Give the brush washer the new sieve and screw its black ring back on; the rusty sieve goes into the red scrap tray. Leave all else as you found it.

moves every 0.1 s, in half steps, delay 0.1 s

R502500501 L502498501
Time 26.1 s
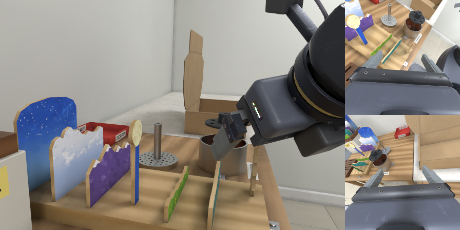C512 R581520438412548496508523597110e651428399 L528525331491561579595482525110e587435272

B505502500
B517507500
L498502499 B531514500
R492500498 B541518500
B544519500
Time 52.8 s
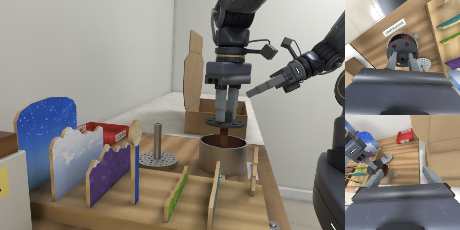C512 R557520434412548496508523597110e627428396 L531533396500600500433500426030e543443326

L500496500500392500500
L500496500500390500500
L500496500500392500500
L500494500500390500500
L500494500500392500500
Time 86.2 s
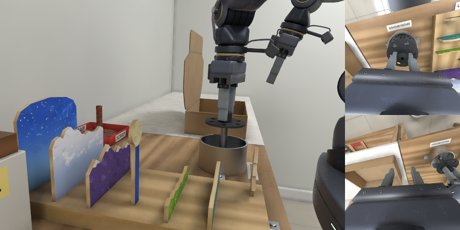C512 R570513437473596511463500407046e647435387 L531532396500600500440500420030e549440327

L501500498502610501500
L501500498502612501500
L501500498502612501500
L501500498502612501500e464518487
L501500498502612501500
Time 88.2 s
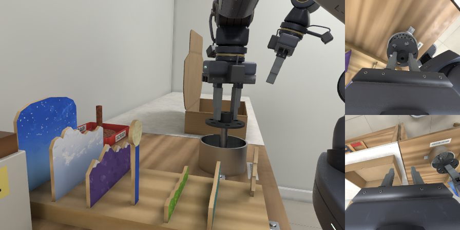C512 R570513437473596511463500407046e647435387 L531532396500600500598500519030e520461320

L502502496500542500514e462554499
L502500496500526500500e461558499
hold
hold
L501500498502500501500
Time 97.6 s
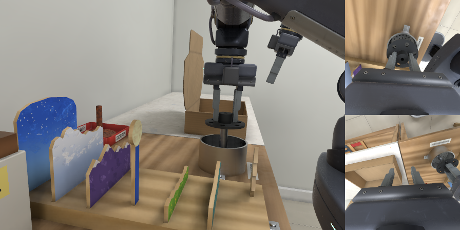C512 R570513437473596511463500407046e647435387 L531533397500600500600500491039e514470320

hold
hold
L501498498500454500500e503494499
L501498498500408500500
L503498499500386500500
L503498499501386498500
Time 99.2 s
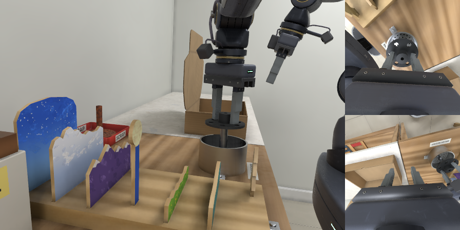C512 R570513437473596511463500407046e647435387 L531533397500600501431499573044e527453321

L503500499501386498500e523482507
L502498496500386500500
L502498496500386500500
L501498498501386498500
L501500498501386498500
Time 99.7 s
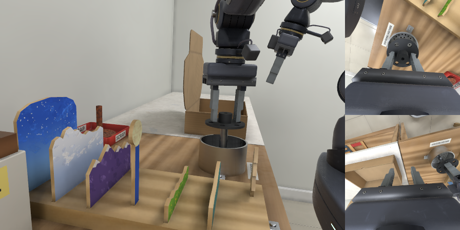C512 R570513437473596511463500407046e647435387 L531533396500600501403500477044e535447323

L501498498500386500500
L503498499500386500500
L501498498501384498500e526488511
L501498498501386498500
L501498498501386498500
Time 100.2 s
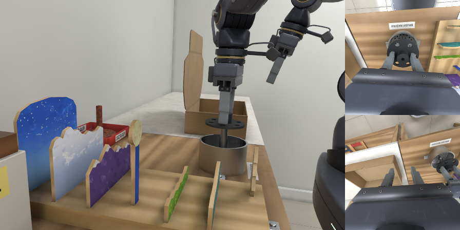C512 R570513437473596511463500407046e647435387 L531533397500600501471501404044e543443326

L501498498500386500500
L501500498500386500500
L501500498500386500500
L501498498500388500500
L501498498501386498500
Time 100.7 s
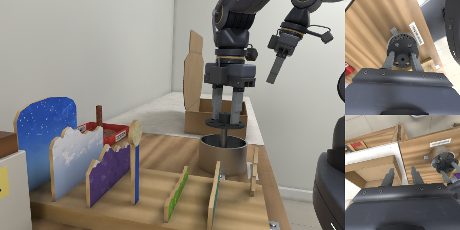C512 R570513437473596511463500407046e647435387 L531533397500600501568500427044e552440329

L501498498501394498500e526496511
L502500496500432500500
hold
L501498498500496500500
L501498498500500500460
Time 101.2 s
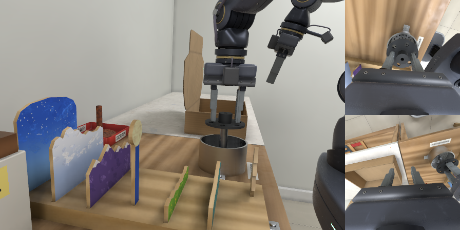C512 R570513437473596511463500407046e647435387 L531533397500600501600500491044e558439332

L501500498500500500460
L501500498500502500460
L501498498500502500461
hold
hold
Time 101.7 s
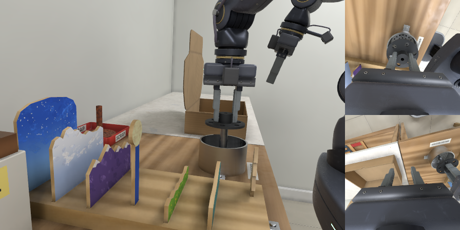C512 R570513437473596511463500407046e647435387 L531533397500600500600500490030e558439332

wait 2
L501498498500544500500
L501498498502588501500
L501498498502610501500
L501498498501608503500
L501498498501610503500
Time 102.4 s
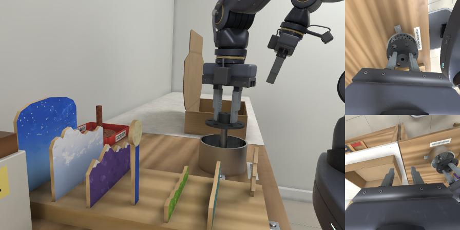C512 R570513437473596511463500407046e647435387 L531533397500600500576500435030e554440330

L501498498502608501500
L500498500502610501500e463512484
L500498500502610501500
L500498500502610501500
L500498500502610501500
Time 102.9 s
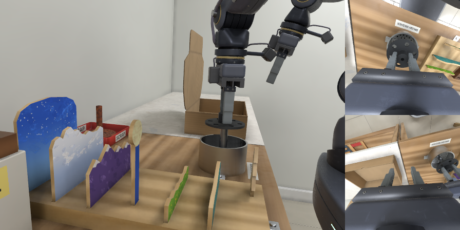C512 R570513437473596511463500407046e647435387 L531533396500600500486500401030e545442327

L500498500502610501500
L500498500502608501500
L502498501502612501500
L502498501502612501500e466520488
L501498503502608501500
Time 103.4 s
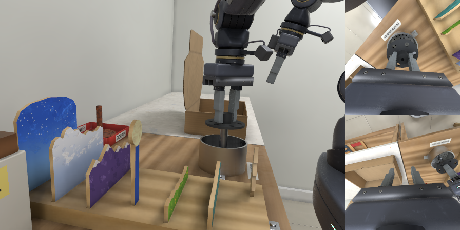C512 R570513437473596511463500407046e647435387 L531533396500600500409500460030e537446324

L501498503502608501500
L502498501502612501500
L502498501502610501500
L502498501502612501500
L504498502502608501500
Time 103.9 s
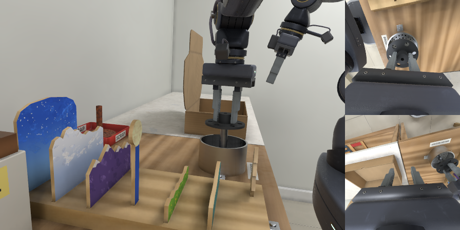C512 R570513437473596511463500407046e647435387 L531534396500600500417500555030e530451322

L504498502502610501500e468528493
L504498502503610499500
L504498502503610499500
L504498502502612501500
L504498500502612501500
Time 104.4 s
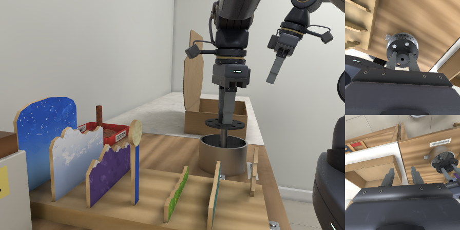C512 R570513437473596511463500407046e647435387 L530534396500600500501500600030e522458320

L504498500502610501500
L504498500502608501500e477532498
L503498499502612501500
L503498499500610500500
L503498499500608500500
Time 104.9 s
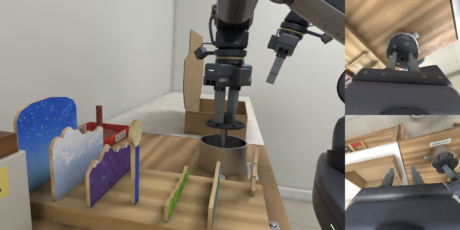C512 R570513437473596511463500407046e647435387 L531534397500600500586500552030e517466320

L503498499502592501500
L503498499500572500500e487522500
L503496499500544500500
hold
L502494496
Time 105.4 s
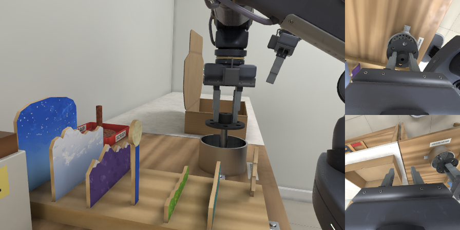C512 R570513437473596511463500407046e647435387 L531534397500600500600500492031e513471320

hold
hold
L501494498500502500513
hold
hold
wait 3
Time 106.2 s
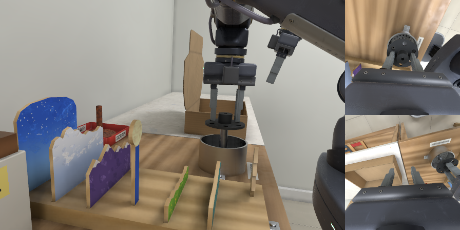C512 R570513437473596511463500407046e647435387 L531533397500600501600500491044e513471320

L504488497500502500516
L504464497e502494496
L508438488504500502500e504484487
L513422473507498504500e509468464
L526434451514500507500e512458435
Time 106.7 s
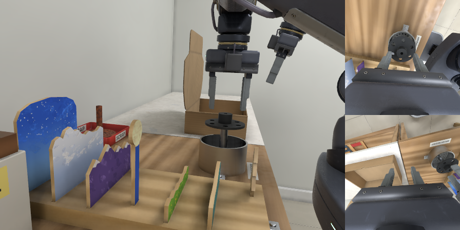C512 R570513437473596511463500407046e647435387 L532524395499600502600501491060e514469319

L541466426519500511500e510458402
L550494411522500513500e513464386
L552502407525500512500
L548504416522500511500
L540504433518500509500
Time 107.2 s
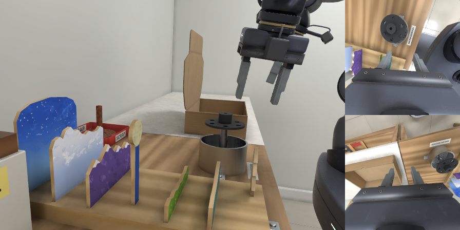C512 R570513437473596511463500407046e647435387 L542518375489597521599513492060e518459294

L525504459511500505500
L511502481
hold
hold
hold
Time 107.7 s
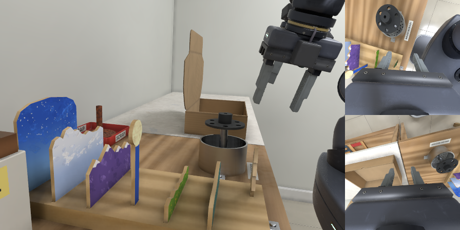C512 R570513437473596511463500407046e647435387 L547519368485595528598517493060e523456281

hold
hold
hold
hold
hold
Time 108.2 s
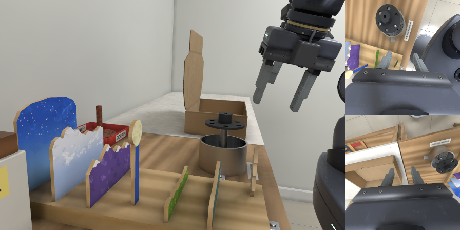C512 R570513437473596511463500407046e647435387 L547519368486595527598517493060e522456281

hold
hold
hold
hold
hold
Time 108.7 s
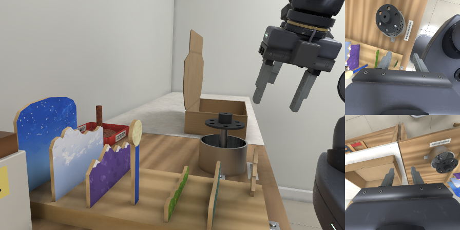C512 R570513437473596511463500407046e647435387 L547519368486595527598517493060e522456281

done
